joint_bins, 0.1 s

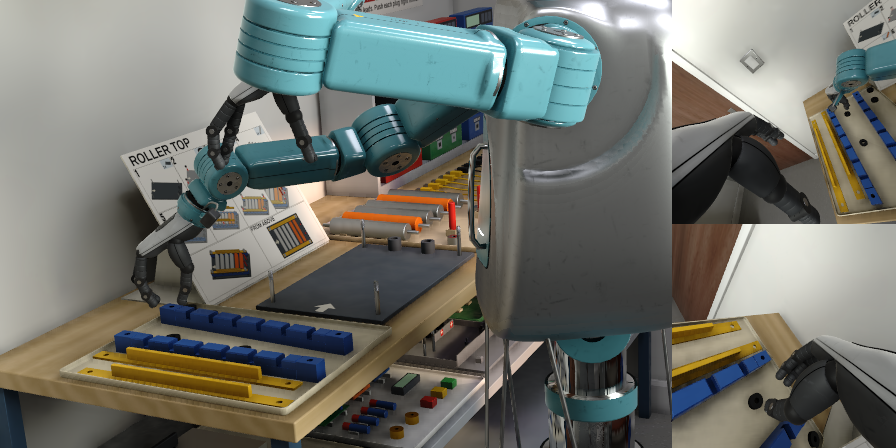R joints 59 12 -55 62 23 -65 43, 639 -107 77, 0 0 -100, 100 0 0, 30, tips 15 24 124, 21 69 125, 4 70 125. L joints 110 33 -85 129 71 -95 93, 412 89 336, 0 0 -100, -100 0 0, 96, tips 15 12 123, 21 -106 124, 4 -106 125. Torso joints 362. Base. Camera 69 1482 623, 18 -95 -26, -98 -16 -8

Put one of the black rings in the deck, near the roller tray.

126 124 127 118 125 136 128 81 128 128 128 128 128 128 128 128 128 128 128 128 128 128 128 128 255 128 128 128 128 128 128 128 128 128 128 128 128 128
